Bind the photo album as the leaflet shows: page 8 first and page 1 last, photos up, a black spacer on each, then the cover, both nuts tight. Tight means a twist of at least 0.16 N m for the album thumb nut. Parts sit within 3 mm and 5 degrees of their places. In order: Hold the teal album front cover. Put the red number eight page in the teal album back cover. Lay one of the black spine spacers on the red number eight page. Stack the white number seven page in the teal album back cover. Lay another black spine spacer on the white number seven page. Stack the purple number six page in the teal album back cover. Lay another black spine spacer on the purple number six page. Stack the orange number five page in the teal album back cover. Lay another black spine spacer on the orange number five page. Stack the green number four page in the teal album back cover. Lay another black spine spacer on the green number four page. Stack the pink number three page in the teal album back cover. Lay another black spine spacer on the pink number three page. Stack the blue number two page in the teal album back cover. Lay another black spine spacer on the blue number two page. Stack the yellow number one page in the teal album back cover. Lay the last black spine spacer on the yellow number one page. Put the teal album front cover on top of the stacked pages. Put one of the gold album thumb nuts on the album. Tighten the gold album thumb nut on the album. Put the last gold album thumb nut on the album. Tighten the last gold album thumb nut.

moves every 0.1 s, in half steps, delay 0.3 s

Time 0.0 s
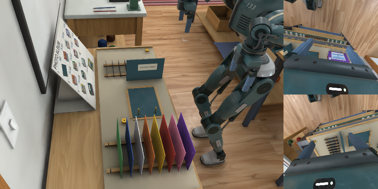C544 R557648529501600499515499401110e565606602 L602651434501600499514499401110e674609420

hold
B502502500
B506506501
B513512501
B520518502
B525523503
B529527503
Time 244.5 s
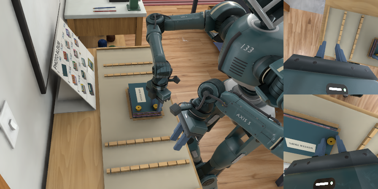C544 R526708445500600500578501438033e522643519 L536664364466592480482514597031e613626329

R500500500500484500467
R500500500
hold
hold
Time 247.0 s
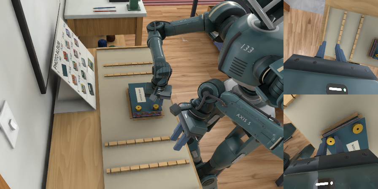C544 R526708445500600500405499532024e524654519 L536664364466592480482514597031e613626329

R500500498498614502500
R500500498498612500500
R500500498498612500500
R500500498498612500500
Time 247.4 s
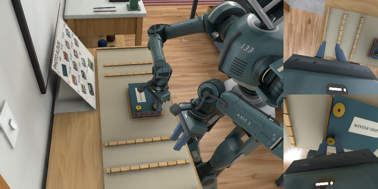C544 R526708445499600500461499592024e526659519 L536664364466592480482514597031e613626329

R500500498498610500500
R500500498498598502500
R500498498498578502500
R500498498498544500500
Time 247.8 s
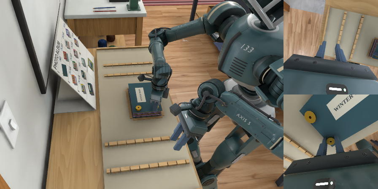C544 R526708445500600501543499590024e528664518 L536664364466592480482514597031e613626329

R500500498498514500510
R500500498500502500509
R500500498500500500500
R500500500
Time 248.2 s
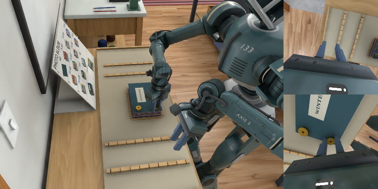C544 R526708445500600500574500568026e529666518 L536664364466592480482515597031e613626329

R500500502500496500500
R500500502500476500500
R500500500500450500500
R500500500500422500500
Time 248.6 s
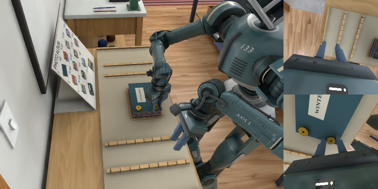C544 R526708445500600501573500568033e529666518 L536664364466592480482514597031e613626329

R500500500502398500500
R500500500502390500500
R500500500500388500500
R500500500500388500500
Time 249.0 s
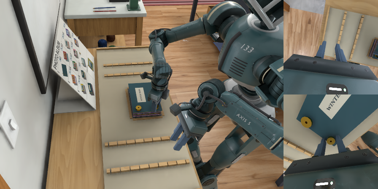C544 R526708445499600501525500597033e527662519 L536664364466592480482514597031e613626329

R500500502502388500500
R500500500502388498500
R500500500500388498500
R500500500500386500500
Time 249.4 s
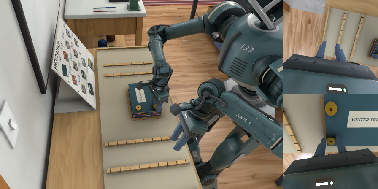C544 R526708445499600500443499582033e525657519 L536664364466592480482514597031e613626329

R500500502500390500500
R500500500502390500500
R500500500502388500500
R500500500500388498500
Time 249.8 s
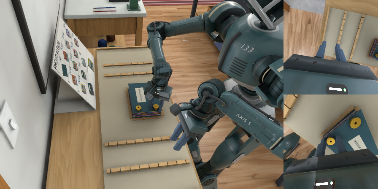C544 R526708445499600500401499511033e524653519 L536664364466592480482514597031e613626329

R498500502500388498500
R500500500502388500500
R500500500502388500500
R500500500500390500500
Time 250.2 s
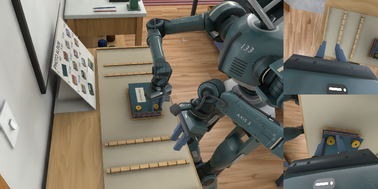C544 R526708445500600500427500432033e523649519 L536664364466592480482514597031e613626329

R500500500500388500500
R500498500502388498500
R500500500502386498500
R500500500502386500500
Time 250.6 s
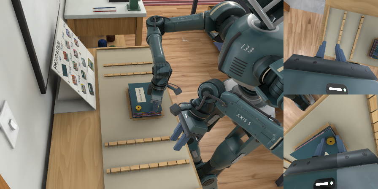C544 R526708445499600500503500400033e522646519 L536664364466592480482514597031e613626329

R500500500500390500500
R500500500500404500500
R500500500502424500500
R500500500502456500500
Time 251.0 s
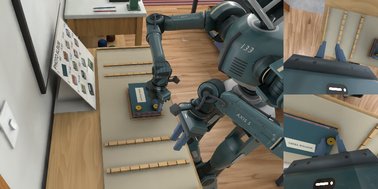C544 R526708445499600500578500438033e522643519 L536664364466592480482514597031e613626329

R500500500500486500467
R500500502500498500500
hold
R500500500
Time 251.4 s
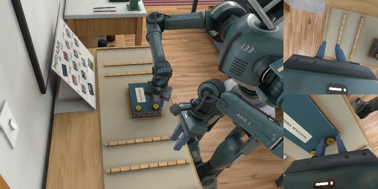C544 R526708445499600500595501470033e522642518 L536664364466592480482514597031e613626329

hold
hold
hold
hold
hold
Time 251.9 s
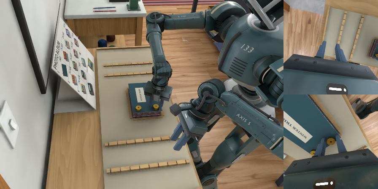C544 R526708445499600500595501470026e522642518 L536664364466592480482514597031e613626329

hold
R498500500500524500500
R498500500500552500500
R498500500498578500500
R498500500498600502500
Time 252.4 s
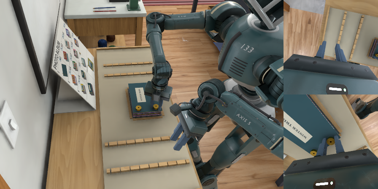C544 R526708445499600500595501467025e522642518 L536664364466592480482514597031e613626329

R498500500498610502500
R498500500498612500500
R498500500500614500500
R498500500500614502500
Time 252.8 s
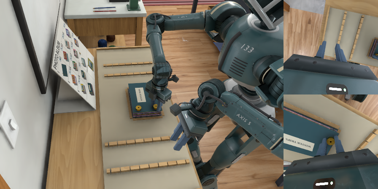C544 R526708445499600500556501417025e522645519 L536664364466592480482514597031e613626329

R498500500498614502500
R498500500498610502500
R498500500498612502500
R498500500498614502500
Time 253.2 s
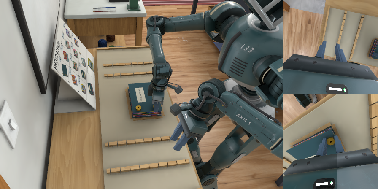C544 R526708445499600501473501404025e523648519 L536664364466592480482514597031e613626329

R500500500498614502500
R500500500498614502500
R500500500498612502500
R500500500498612502500
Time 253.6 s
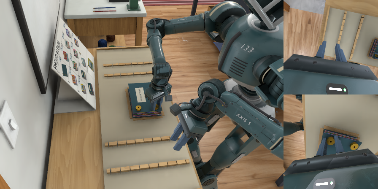C544 R526708445500600501409500458025e523651519 L536664364466592480482514597031e613626329

R500500500498612500500
R500500500500612500500
R500500500500610500500
R500500500498612500500
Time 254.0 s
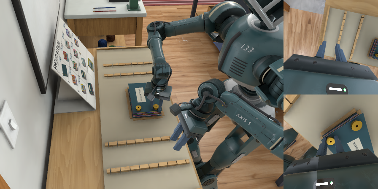C544 R526708445500600500409500541025e525655519 L536664364466592480482514597031e613626329

R500500500498614502500
R502500498500612500500
R502500498498612500500
R502500498498610500500
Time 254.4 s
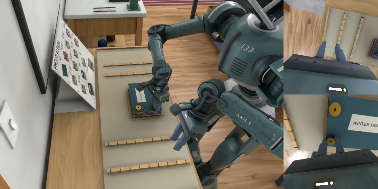C544 R526708445500600500472500596025e526660519 L536664364466592480482514597031e613626329

R502500498498596500500
R500500498498576500500
R500500498498544500500
R500500498498516500510
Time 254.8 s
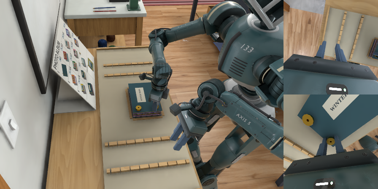C544 R526708446499600501552500585024e528665518 L536664364466592480482514597031e613626329

R500500498500502500508
hold
R500500500
R500500500498496500500
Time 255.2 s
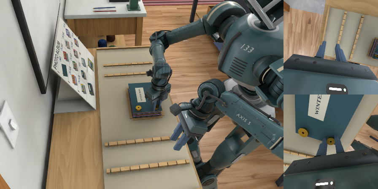C544 R526708445500600500574500567030e529666518 L536664364466592480482514597031e613626329

R500500500500476500500
R500500500500450500500
R500500500500422500500
R500500502502400500500
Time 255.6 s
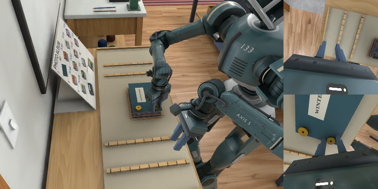C544 R526708445500600500571500570032e529666518 L536664364466592480482514597031e613626329

R500500500502390500500
R500500500500388500500
R500500500500388500500
R500500502502388500500
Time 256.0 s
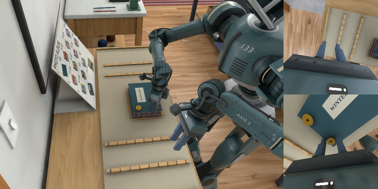C544 R526708445499600501515500599032e527661519 L536664364466592480482514597031e613626329

R500500500502388500500
R500500500500388498500
R500500500502388498500
R500500500502388500500
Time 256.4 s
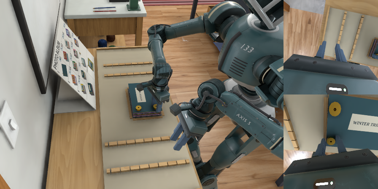C544 R526708445499600501435499576032e525656519 L536664364466592480482514597031e613626329

R500500500500388500500
R500500502500386498500
R500500502500388498500
R498500500502390500500
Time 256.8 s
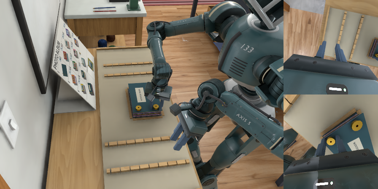C544 R526708445499600501400499500032e524652519 L536664364466592480482514597031e613626329

R500500500502388500500
R500500500500386500500
R500500500500388500500
R500500500502388500500
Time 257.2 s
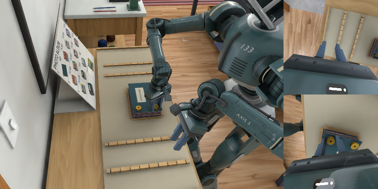C544 R526708445499600501435500424032e523648519 L536664364466592480482514597031e613626329

R500500500502388498500
R500500500502388498500
R500500500500388500500
R500500500500390500500
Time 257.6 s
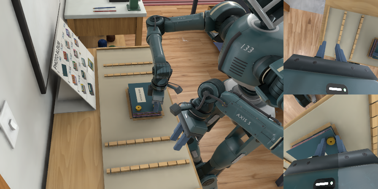C544 R526708445499600500515500401032e522645519 L536664364466592480482514597031e613626329

R500500502502408500500
R500500500502428500500
R500500500500462500500
R500500500500488500467
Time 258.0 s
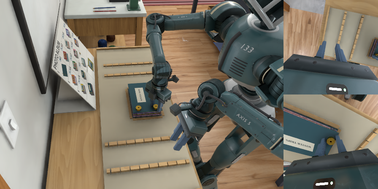C544 R526708445499600500583500444033e522643519 L536664364466592480482514597031e613626329

hold
hold
hold
hold
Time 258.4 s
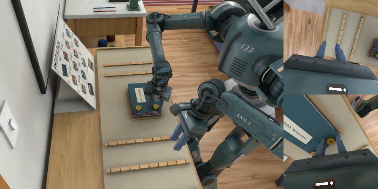C544 R526708445499600500594501466024e522642518 L536664364466592480482514597031e613626329

hold
R498500500500524500500
R498500500500552500500
R498500500500580500500
R498500500498600500500
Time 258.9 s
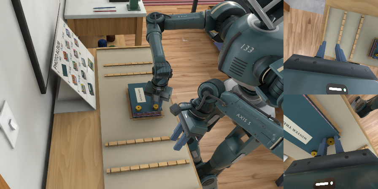C544 R526708445499600500593501464023e522642518 L536664364466592480482514597031e613626329

R498500500498610502500
R498500500498614502500
R498500500498614500500
R498500500498612500500
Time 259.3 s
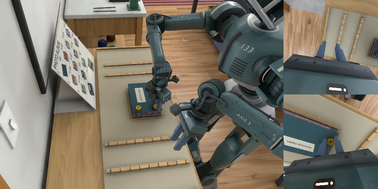C544 R526708445500600500553501415023e522645519 L536664364466592480482514597031e613626329

R498500500498612502500
R498500500498612502500
R498500500498612502500
R500500500498614502500
